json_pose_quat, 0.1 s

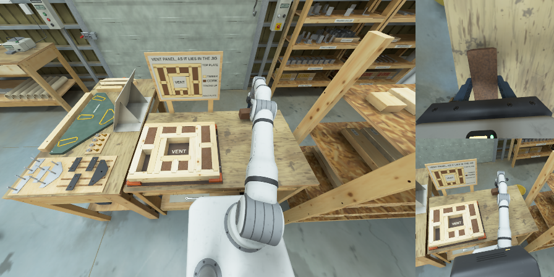R 796 -200 88, 0 0 -100, -100 -7 0, 56. Base. Head -2 52. Camera -1 147 779, 61 -2 -79, -4 -100 0
{"arm": {"position": [0.796, -0.200, 0.088], "rotation": [0.000, 0.730, -0.684, -0.001], "gripper": 0.056}, "base": [0.000, 0.000, 0.000], "head": [-0.037, 0.907]}

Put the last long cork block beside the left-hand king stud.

{"arm": {"position": [0.791, -0.194, 0.140], "rotation": [0.000, 0.733, -0.680, -0.002], "gripper": 0.044}, "head": [-0.036, 0.905]}
